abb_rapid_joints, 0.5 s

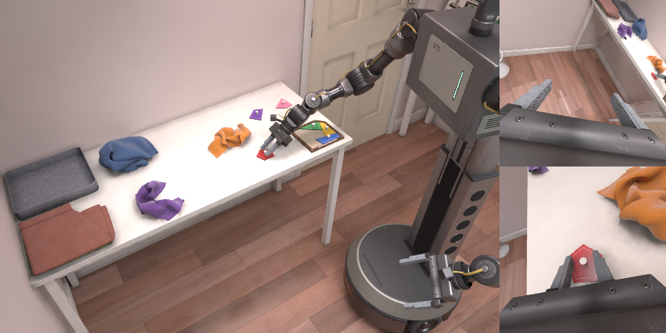R joints 11 30 -17 78 -19 -28 -143, 609 -368 26, 74 11 -67, 14 -99 0, 36. L joints -29 75 10 107 -27 6 -101, 467 488 228, 67 -42 -62, -36 -90 23, 110. Torso joints 885. Base. Camera 1006 984 1255, -17 -71 -68, -97 26 -3
T_ROB_R: MoveAbsJ [11.1,29.7,-17.3,77.5,-19.1,-27.9,-143.0], vmax, fine, tool0;
T_ROB_R: g_MoveTo 36.3;
T_ROB_L: MoveAbsJ [-29.0,75.4,9.6,106.9,-27.3,5.9,-101.2], vmax, fine, tool0;
T_ROB_L: g_MoveTo 110.0;
Set_torso [885.2];
Set_base [0.0,0.0,0.0];

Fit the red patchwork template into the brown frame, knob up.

T_ROB_R: MoveAbsJ [11.1,29.6,-17.4,77.1,-18.8,-27.5,-143.3], vmax, fine, tool0;
T_ROB_R: g_MoveTo 0.3;
T_ROB_L: MoveAbsJ [-29.1,75.4,9.7,106.9,-27.3,5.9,-101.2], vmax, fine, tool0;
Set_base [-0.1,0.0,0.0];
